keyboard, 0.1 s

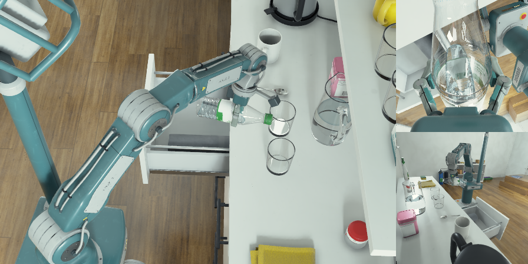R 121 1313 985, -13 97 -22, -33 -25 -91, 55. Base. Camera 1698, 1 81 58, 100 -1 0

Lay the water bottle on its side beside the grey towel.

> a4 w6 i1 j1 x5
